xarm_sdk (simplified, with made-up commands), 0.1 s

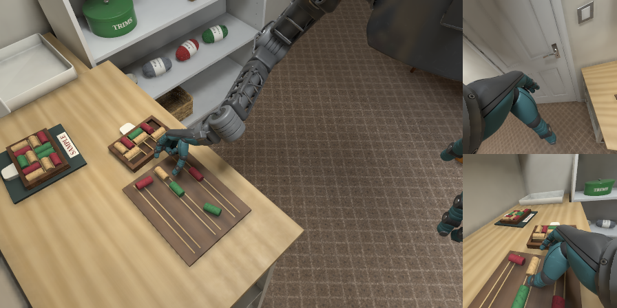R 469 -502 55, 64 -16 -75, -24 -97 0, 44, tips 15 6 124, 15 87 126, 6 44 74, -10 40 66. L 493 54 454, 5 -11 -99, -98 -19 -3, 96, tips 15 12 123, 21 -106 124, 4 -106 125, -13 -107 122. Base. Camera 808 -76 817, -49 -30 -82, -52 85 -1
right.set_servo_cartesian([469.3, -502.0, 54.7, -180.0, -41.7, -14.1])
right.set_gripper_position(393)
right.move_thumb(14.9, 6.1, 124.3)
right.move_index(15.2, 87.2, 125.8)
right.move_middle(6.1, 43.7, 74.2)
right.move_ring(-10.0, 40.0, 66.0)
left.set_servo_cartesian([493.4, 53.9, 453.9, -178.2, -6.7, -79.3])
left.set_gripper_position(850)
left.move_thumb(15.0, 12.0, 123.1)
left.move_index(21.1, -105.6, 124.2)
left.move_middle(4.0, -106.2, 125.3)
left.move_ring(-12.6, -106.9, 121.5)
base.move(0.0, 0.0, 0.0)

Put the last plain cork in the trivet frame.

right.set_servo_cartesian([474.8, -503.5, 46.8, -180.5, -42.0, -14.3])
right.set_gripper_position(336)
right.move_thumb(14.9, 11.1, 124.3)
right.move_index(15.2, 84.2, 125.8)
right.move_middle(6.1, 43.7, 74.3)
right.move_ring(-10.0, 40.0, 66.1)
left.set_servo_cartesian([493.1, 53.8, 453.9, -178.2, -6.7, -79.3])
base.move(-0.1, -0.2, 0.0)
